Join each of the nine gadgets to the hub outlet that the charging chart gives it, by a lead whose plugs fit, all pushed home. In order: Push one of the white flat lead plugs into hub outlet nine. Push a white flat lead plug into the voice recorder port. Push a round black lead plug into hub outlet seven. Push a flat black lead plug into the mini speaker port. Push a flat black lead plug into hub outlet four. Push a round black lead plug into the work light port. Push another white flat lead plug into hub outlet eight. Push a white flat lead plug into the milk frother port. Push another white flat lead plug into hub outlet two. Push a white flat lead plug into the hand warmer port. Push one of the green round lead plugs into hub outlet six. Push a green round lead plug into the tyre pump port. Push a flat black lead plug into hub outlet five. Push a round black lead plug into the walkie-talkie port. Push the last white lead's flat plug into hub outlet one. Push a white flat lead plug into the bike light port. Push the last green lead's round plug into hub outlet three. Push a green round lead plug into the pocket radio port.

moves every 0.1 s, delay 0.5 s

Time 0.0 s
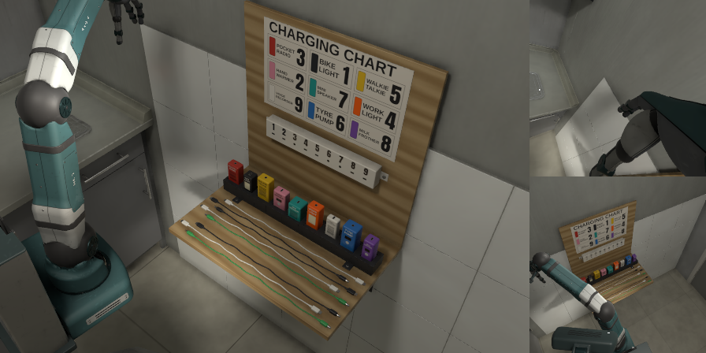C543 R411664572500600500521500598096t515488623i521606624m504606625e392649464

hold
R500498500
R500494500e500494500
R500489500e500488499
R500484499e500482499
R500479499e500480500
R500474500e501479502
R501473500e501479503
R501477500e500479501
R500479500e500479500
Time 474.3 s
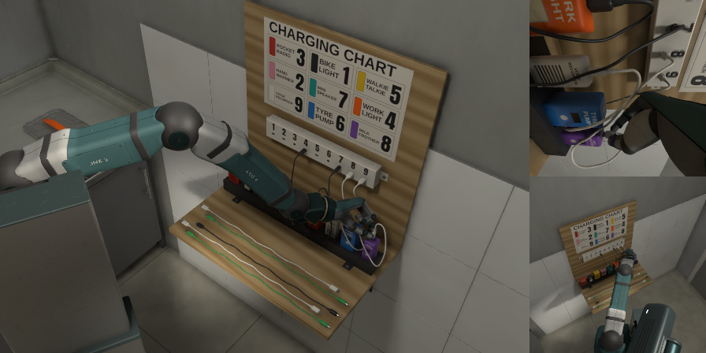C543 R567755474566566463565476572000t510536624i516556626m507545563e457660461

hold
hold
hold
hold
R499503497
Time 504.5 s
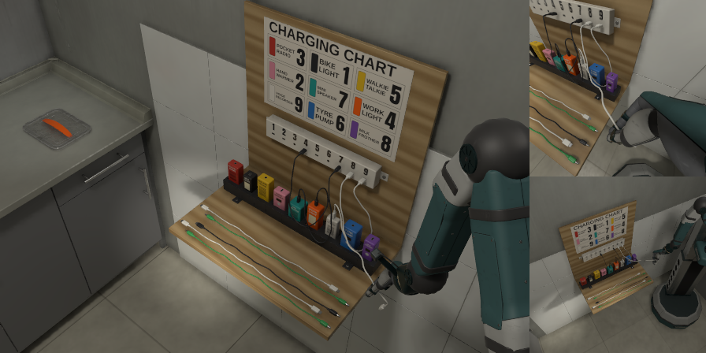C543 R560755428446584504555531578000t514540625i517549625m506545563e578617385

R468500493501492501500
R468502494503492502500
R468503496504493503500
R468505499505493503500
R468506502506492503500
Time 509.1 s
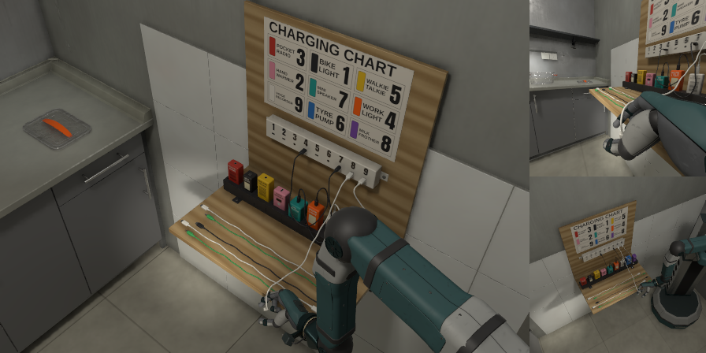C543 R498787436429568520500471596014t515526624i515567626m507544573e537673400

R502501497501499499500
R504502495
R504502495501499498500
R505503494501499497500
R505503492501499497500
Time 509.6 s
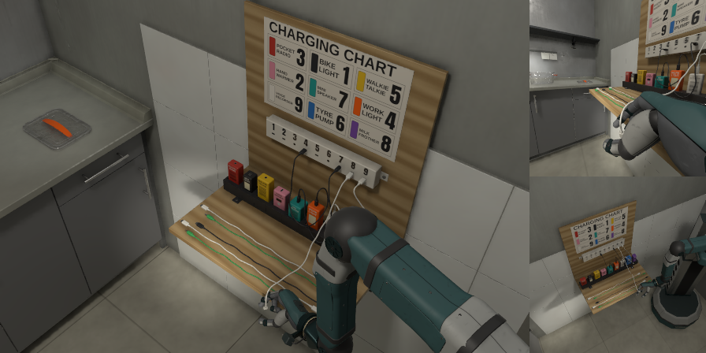C543 R498787436429568520500471596015t515526624i515567626m507544574e537673400

R506503491501499497500
R506502491500499497500
R507501490500499497500
R508500489500499497500
R510498487500499497500
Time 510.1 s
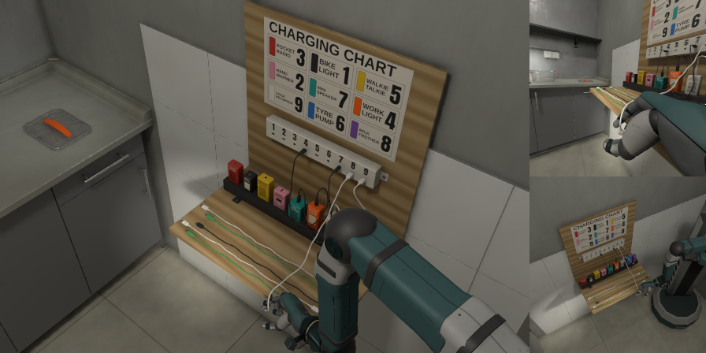C543 R500788434431570520497470595015t515526624i515567626m507544574e537674400

R511497486
R511496486500499498500
R510496488499499498500
R508496490499500498500
R505498493
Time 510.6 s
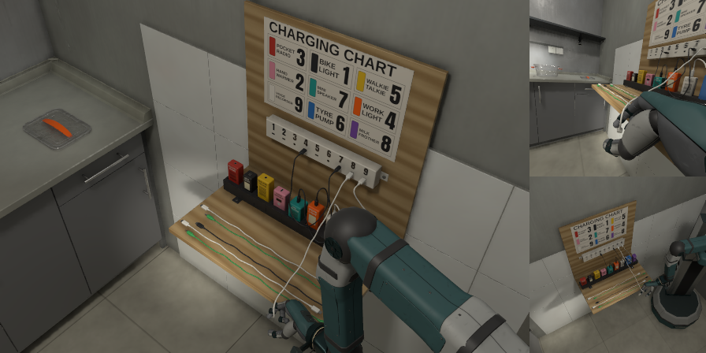C543 R504789429435573519494470595015t515526624i515567626m507544574e537673400

R502499497
hold
hold
hold
hold
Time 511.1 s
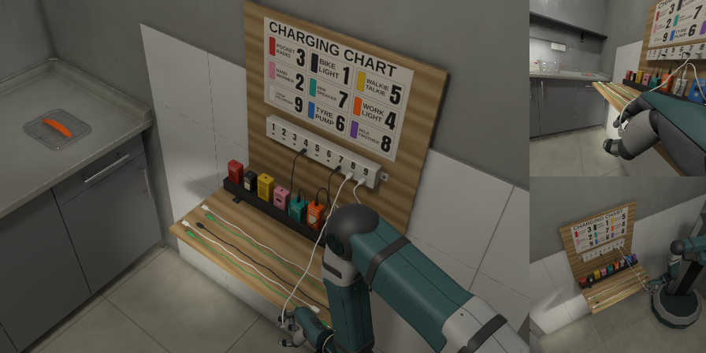C543 R510787422437576518492471595015t515526624i515567626m507544574e537671399

hold
hold
R499500502503498497500
R498500504505496493500
R497499506508494489500
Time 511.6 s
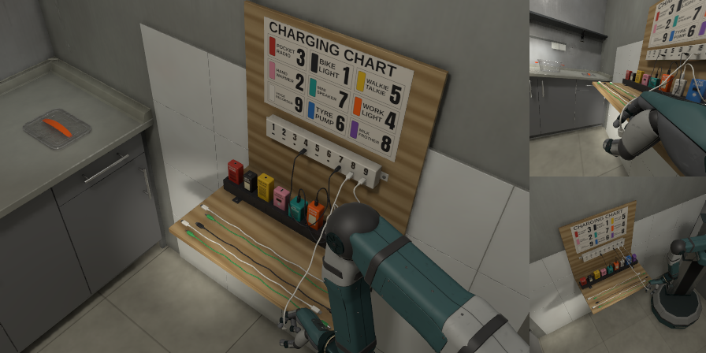C543 R510787421438576518491471595015t515526624i515567626m507544574e537670399

R496498507510492487500
R496498508511491485500
R496498508511491485500
R496498507511491485500
R496498506510490485500
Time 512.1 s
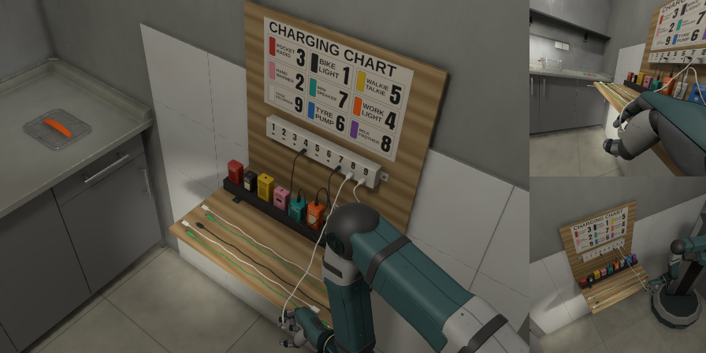C543 R510787422441578519487468594015t515526624i515567626m507544574e538670399

R496497505509490484500
R497497504509490484500
R498497504509490485500
R497497504508490485500
R497497503507492488500
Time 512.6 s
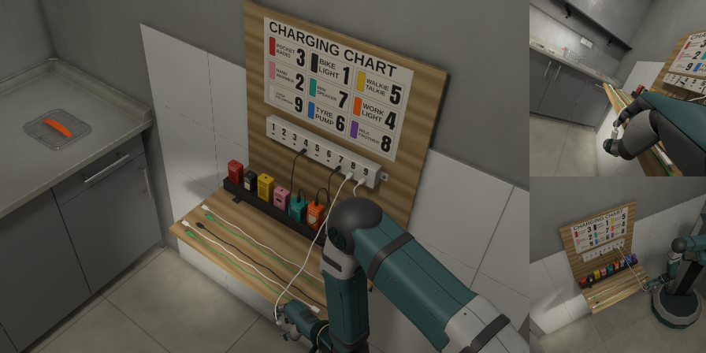C543 R509787427459587527463457582015t515526624i515567626m507544574e538666399

R498498502505494491500
hold
hold
R500500499500500500500
hold
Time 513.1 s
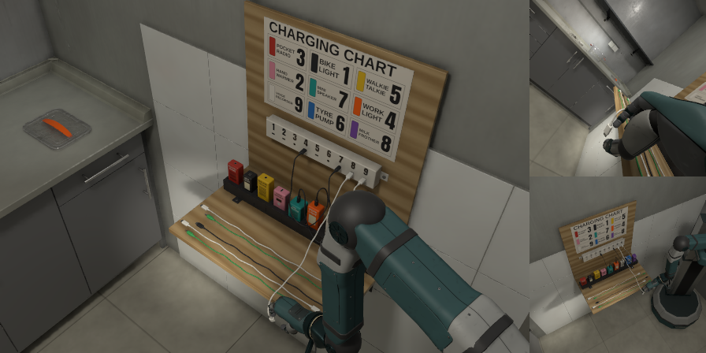C543 R508785429479591536437459566015t515526624i515567626m507544574e538660397

hold
hold
hold
hold
hold
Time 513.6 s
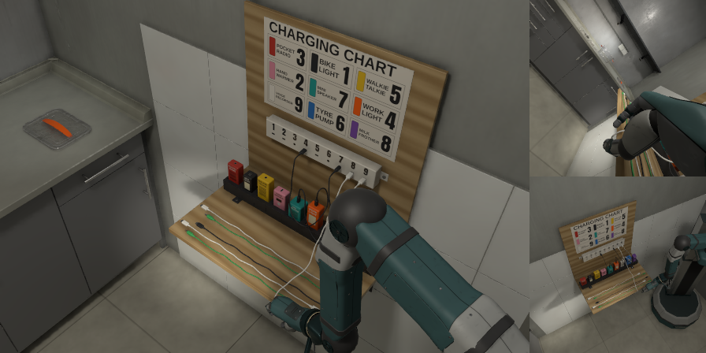C543 R507785430484591539430462560015t515526624i515567626m507544574e537659396

hold
hold
hold
hold
hold
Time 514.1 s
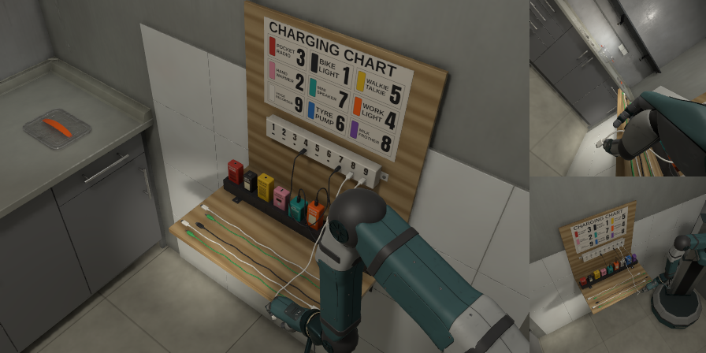C543 R507785430484591539430462560015t515526624i515567626m507544574e537659396

hold
hold
R500503500505496496500
R498507500510492492500
R496511501515489489500
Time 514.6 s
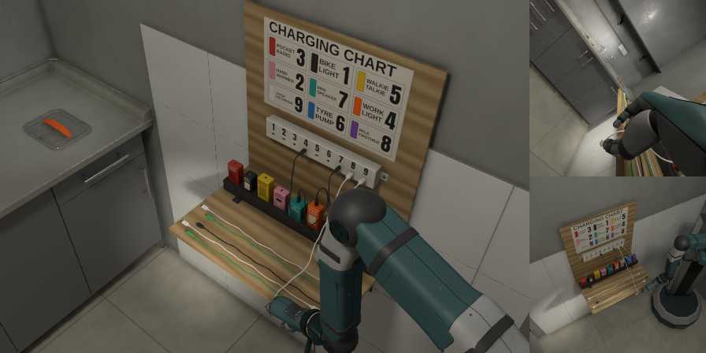C543 R507785430484591539430462560015t515526624i515567626m507544574e537659396

R495514501519486486500
R496516500522485484500
R496517499523485484500
R496518500523486484500
R496517500522487485500
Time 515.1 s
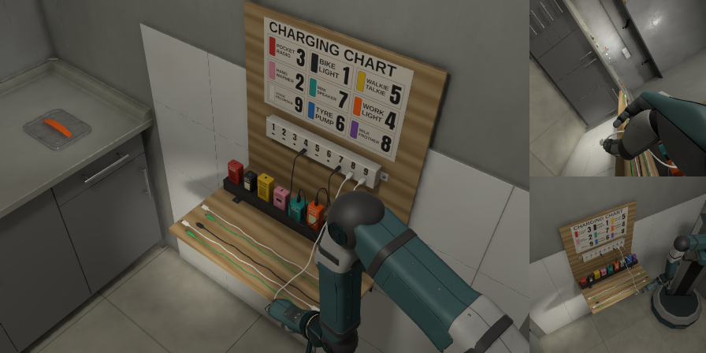C543 R507786430487588545424462553015t515526624i515567626m507544574e537661396

R496514500518490487500
R498510500514493491500
R499505500508496495500
hold
hold
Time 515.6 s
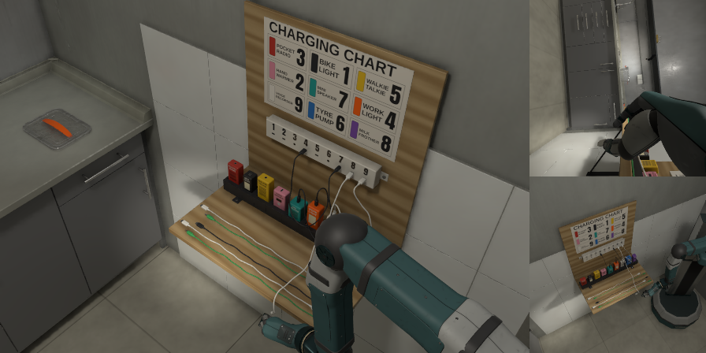C543 R505794432494567574405473517015t515526624i515567626m507544574e532675396

hold
hold
hold
hold
R500502502501500498500
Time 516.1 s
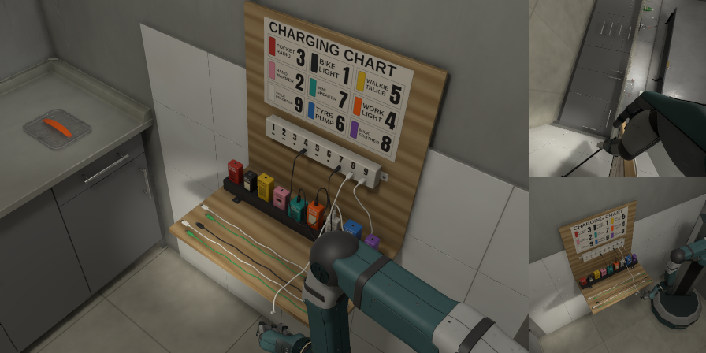C543 R504798432494551586401485502015t515526624i515567626m507544574e531683395

R499504505502499496500
R499506509502498493500
R499507512503498491500
R498507513504497490500
R498507512503497491500
R499503511502498493500
R499500510501499496500
R499497510501500498500
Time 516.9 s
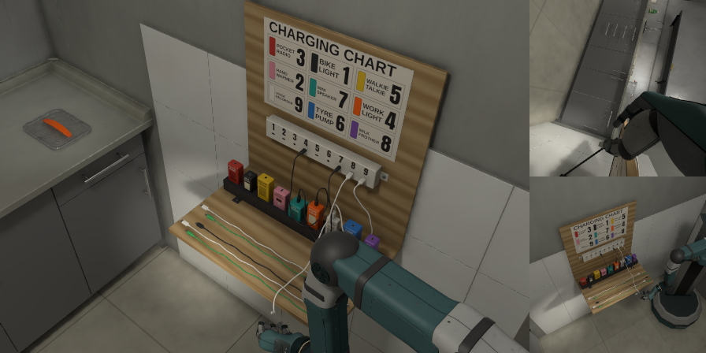C543 R504799434496550587400491500015t515526624i515567626m507544574e531684395

R500496509
R500496507500501500500
R500497505
hold
hold
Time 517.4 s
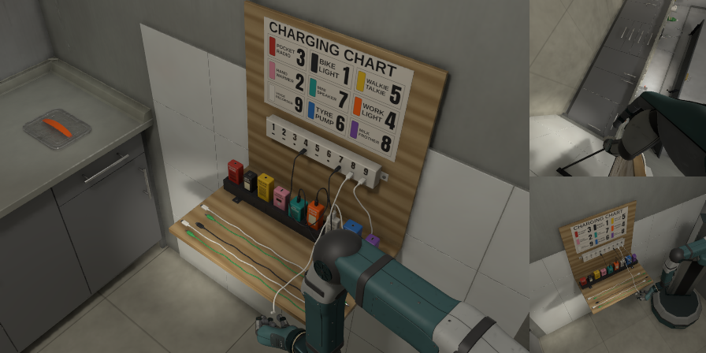C543 R503802441499546589400505497015t515526624i515567626m507544574e533684397

hold
hold
hold
hold
R501500499
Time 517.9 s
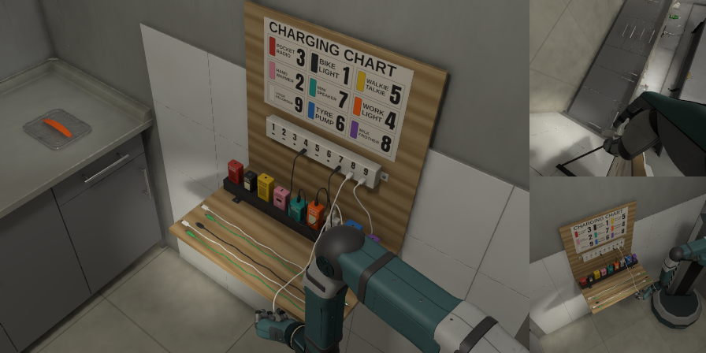C543 R503800444501545589400506498015t515526624i515567626m507544574e534683398

R503499497
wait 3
Rt500504501i500494500
hold
Rt500504500i500494500
Rt500506500i501494500
Rt500506500i501494500
Rt500505500i501494500
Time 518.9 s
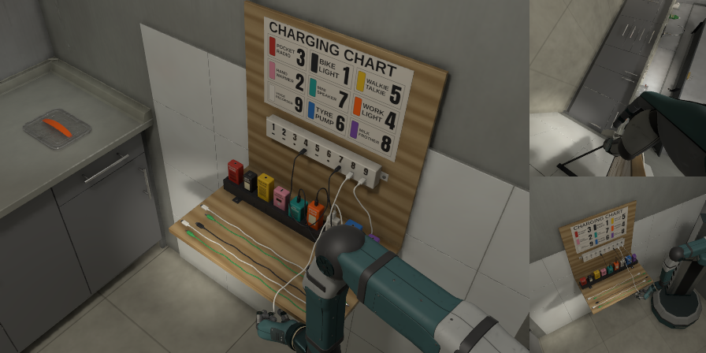C543 R504800443501545589400506498015t515526624i515567626m507544574e534682398

Rt500502499i500497499
Rt500505498i501493497m500500499
Rt501509497i502490496m500500497
Rt501512496i502489496
Rm500500497
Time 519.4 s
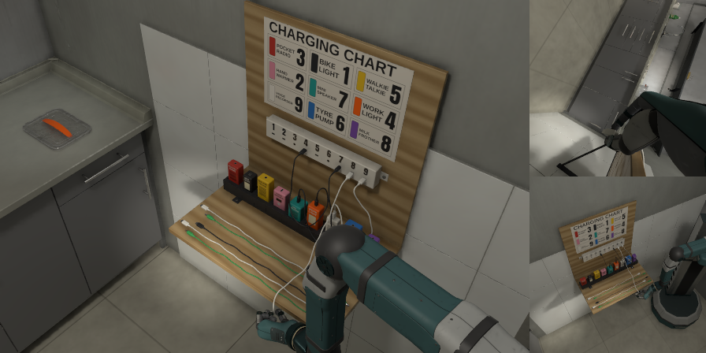C543 R504800443501545589400506498004t515533625i516559626m507544574e534682398

Rt501511497m500500497
Rt501510497m500500497
hold
Rm500500497
hold
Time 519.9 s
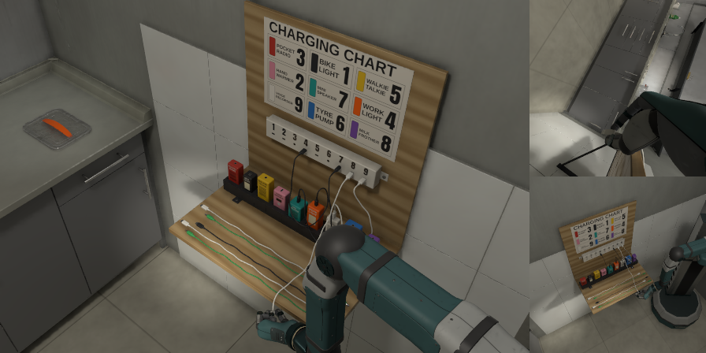C543 R504800443501545589400506498002t515534624i516556625m507544572e534682398

hold
Rm500500497
hold
hold
R498496497500499500500t501511497m500501498
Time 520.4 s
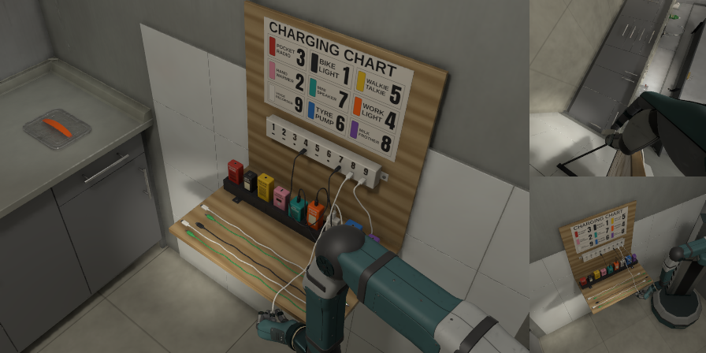C543 R504800443501545589400506498002t515534624i516556625m507544567e534682398

R496492494
R493488491499498501500
R490483489499498501500
R491476488499498501500
R493468490499498501500
R498461495499500501500
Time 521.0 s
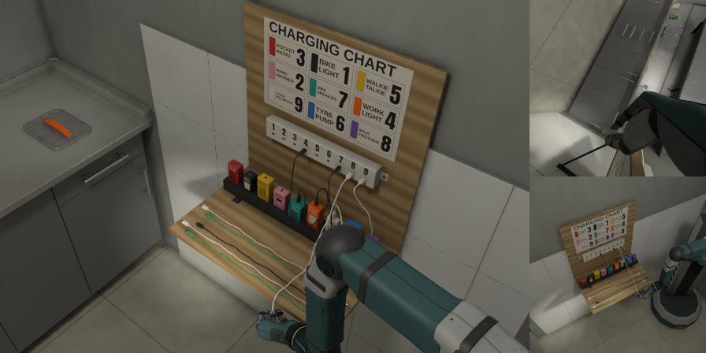C543 R504799443500545589400506497002t515534624i516556625m507544563e533682397

R504456501499502502500
R517456509497506503500
R529459515496510504500
R538464520495513506500
R543467523494515507500
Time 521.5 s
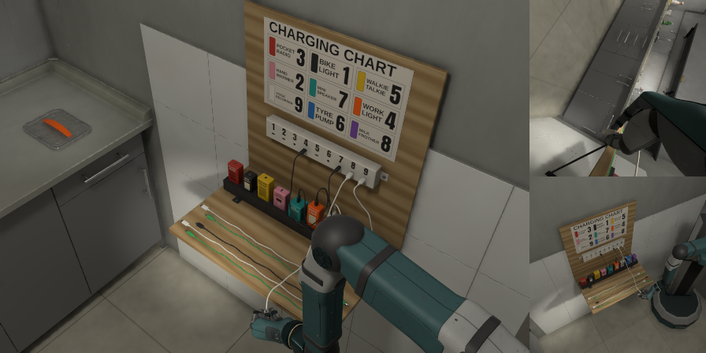C543 R500788437496547588400504494002t515534624i516557625m507545562e531671394

R545469524494515507500
R546469524495515507500
R547469524495516508500
R547468524495516508500
R546468524496516508500
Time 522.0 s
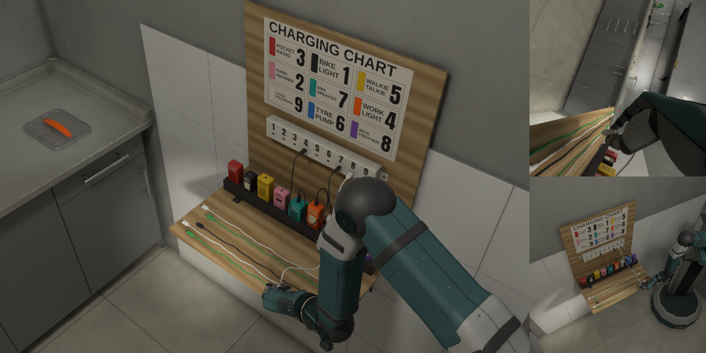C543 R510767442504552585400497506002t515534624i516557625m507545562e540648394

R546469524496516508500
R547469524496516508500
R547469524497516508500
R547468524497516508500
R547468524497516509500
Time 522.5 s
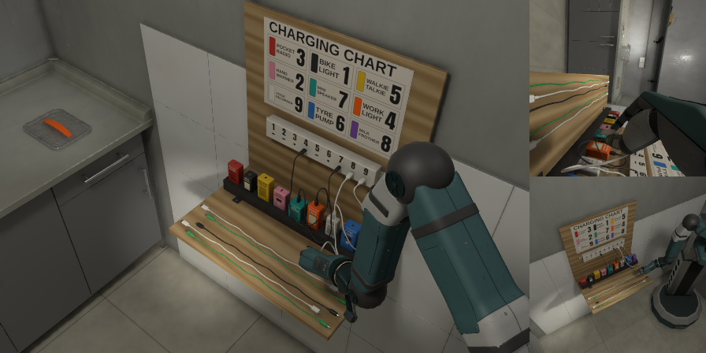C543 R534750454519562576407485535002t515534624i516557625m507545562e559631393

R547468523498515509500
R546470522498514508500
R538476518499512507500t502511496
R529482513499509505500
R516491507
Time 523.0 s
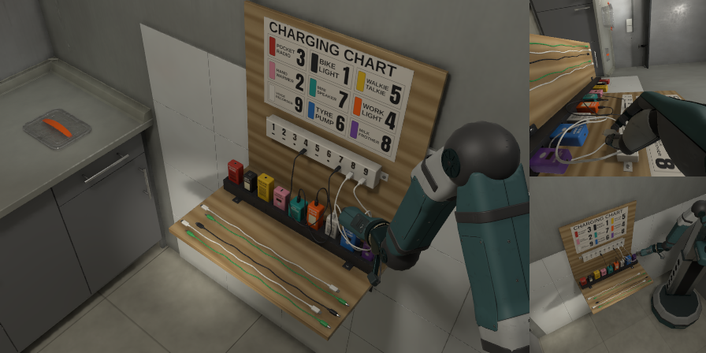C543 R558734465528571564424475561002t515534624i516557625m507545562e575618387

R506496503
hold
R501500500
hold
hold
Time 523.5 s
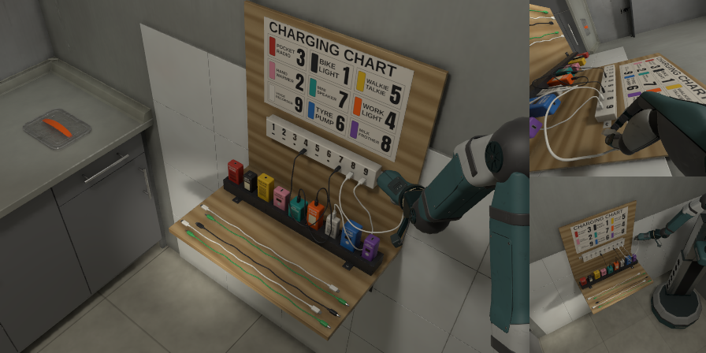C543 R578721475532578555445468577002t516534624i516557625m507545562e585612379

hold
B501500499
B505500496
B510500492
B515500487
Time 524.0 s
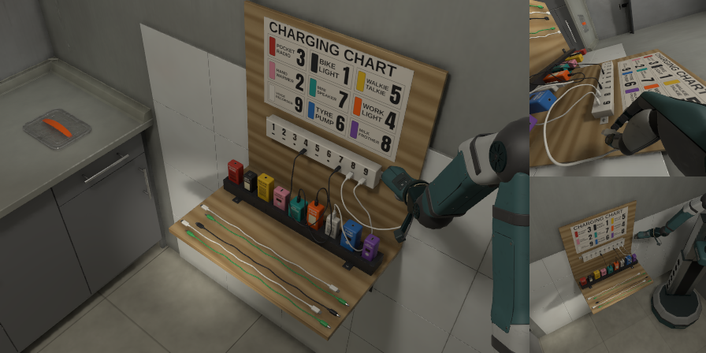C543 R580720476532578554446468578002t516534624i516557625m507545562e585611379

B520500482
B525499478
R500500500 B530499474
B535499471
R500500500 B540499468
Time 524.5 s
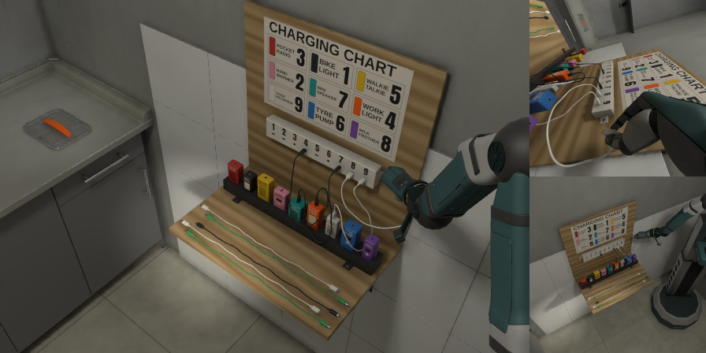C543 R580720475533578554446468578002t516534624i516557625m507545562e584611378

B544499463
B548498459
B553498455
R500500500 B556498454
R500500500500500500500 B560497451
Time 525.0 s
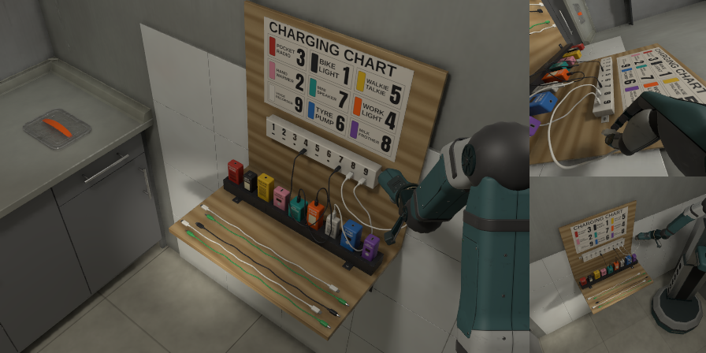C543 R578720473537578551453468582002t516534624i516557625m507545562e574611376

B563497447
B565497446
B567496444
B570496441
B572496442
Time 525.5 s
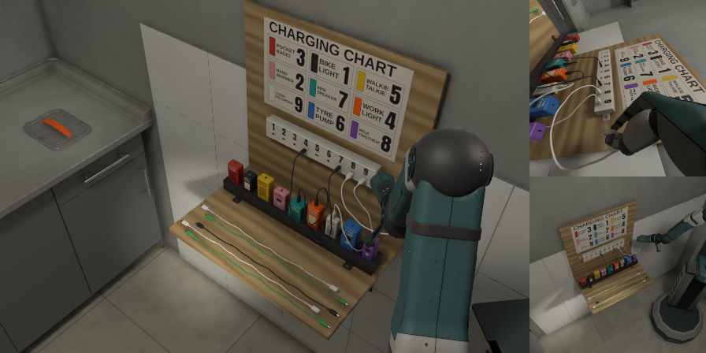C543 R573720469545577545466468589002t516534624i516557625m507545562e555611374

B574496440
B575496438
B575495438
B576495437
B576495438
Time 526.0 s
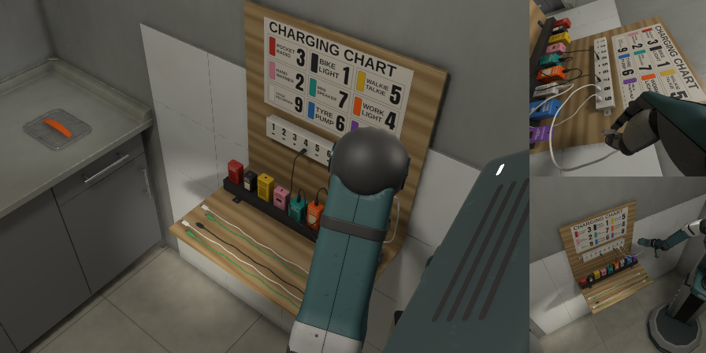C543 R567720464553578534486468594002t516534624i516557625m507545562e529611375

R500500500 B576495438
B575495439
B574496440
B572496441
B571496441
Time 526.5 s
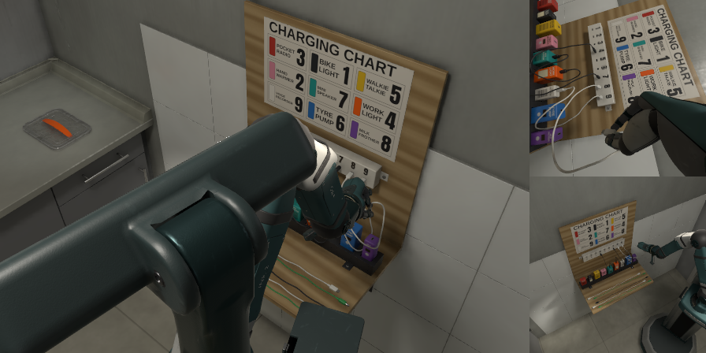C543 R558720460560577521508468594002t516534624i516557625m507545562e501611383

B569496443
B566496446
B564496448
B561497451
B558497454
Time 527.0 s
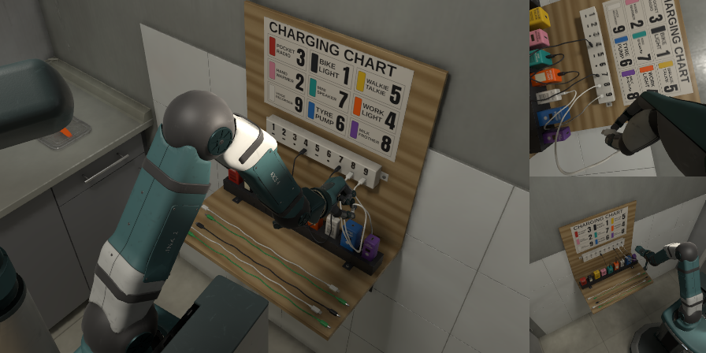C543 R549720459563577507529468590002t516534624i516557625m507545562e475611397

B553497456
R501500500 B549497459
R501500500501500500500 B546498463
B542498468
B537498471
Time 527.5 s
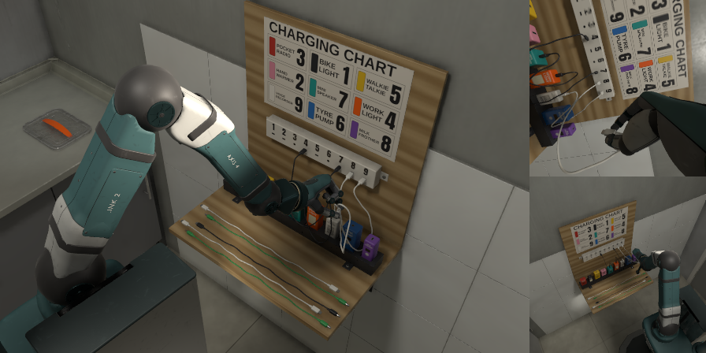C543 R540720460563577494547468582002t516534624i516557625m507545562e455611414

B532498476
R501500499 B527499481
B522499486
R499500501 B517499489
B512499492
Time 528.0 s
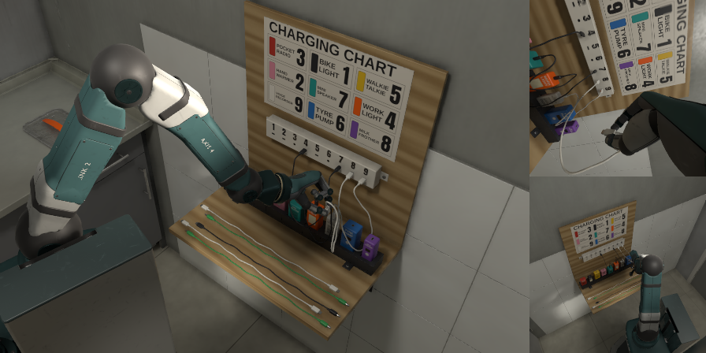C543 R535720462561577484559468574002t516534624i516557625m507545562e443611429

B507499496
hold
hold
hold
hold
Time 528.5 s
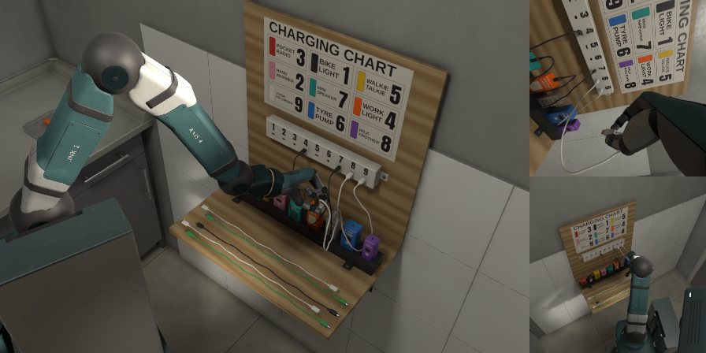C543 R531720463560577480565468569002t516534624i516557625m507545562e438611438

hold
hold
hold
hold
hold
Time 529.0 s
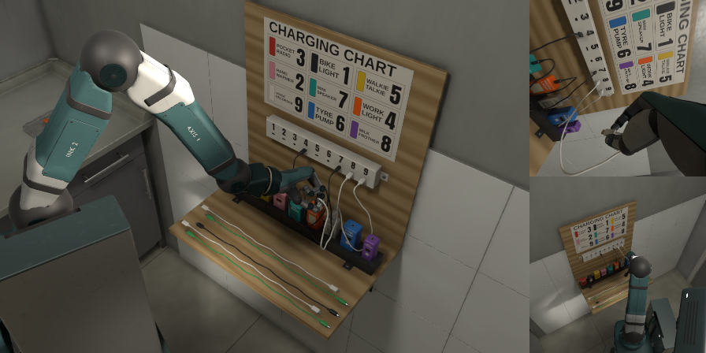C543 R531720464560578480565468569002t516534624i516557625m507545562e437611440

R508505502499500501500 B500500500
R517510504498499502500
R526516507497499504500
R533520509496498505500
R536522510495498505500
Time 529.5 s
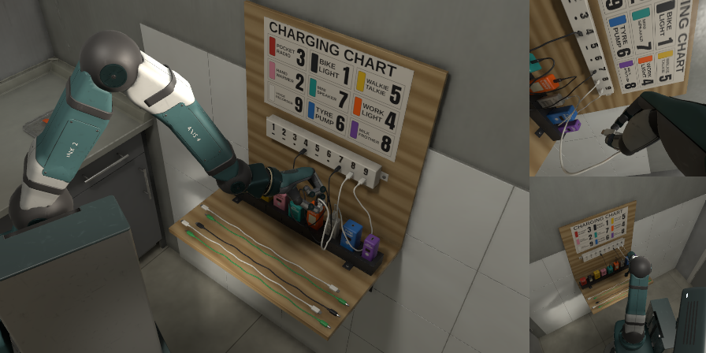C543 R531720464560578479565468568002t516534624i516557625m507545562e437611440

R537522511495498505500
R537522511496498505500
R537523511496498504500
R536523511496498504500
R534523510496498504500
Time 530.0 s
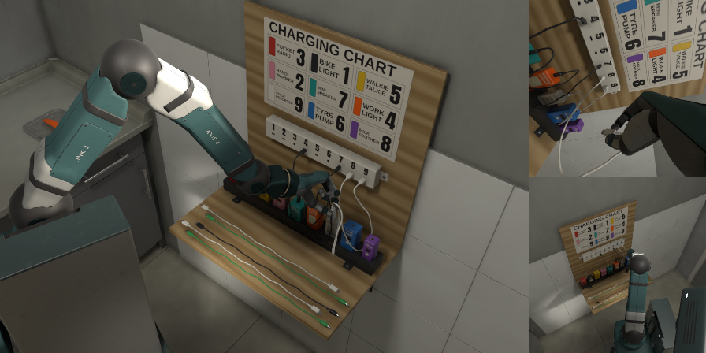C543 R541726466556580477566474570002t516534624i516557625m507545562e445618442

R524524508497498503500
R513525505
R505521503
R501515501500500500500t501510498i502488496
R500508500
